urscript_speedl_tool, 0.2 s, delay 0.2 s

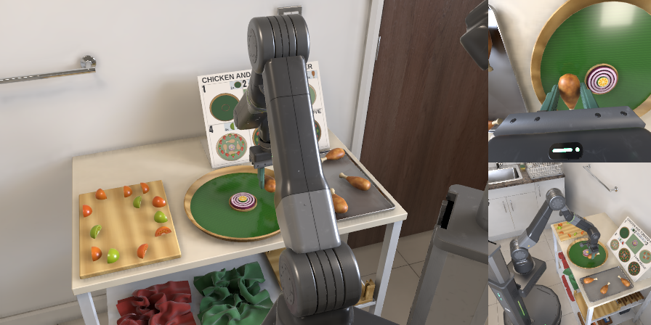R 65 798 1088, 0 100 0, -95 0 -32, 40. Base. Camera 866, -1 56 83, 100 1 0

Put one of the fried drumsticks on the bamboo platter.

speedl(in_tool([0.001, 0.005, 0.006, 0.00, 0.01, -0.03]), a=5)
rq_move(171)
set_base([0.000, 0.000, 0.00])
